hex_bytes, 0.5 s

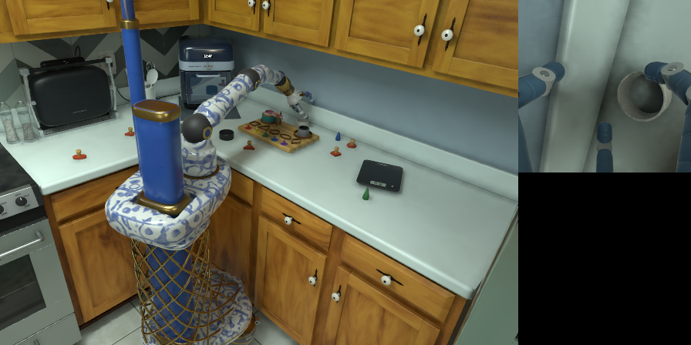R 277 705 1918, 63 72 29, -65 70 -30, 87, tips 0 -52 147, 44 26 147, -44 26 147. Base. Camera 795, 2 50 87, 100 -4 0

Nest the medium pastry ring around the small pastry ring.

82B8F58D280080080063B800800800800800800800800800800800800
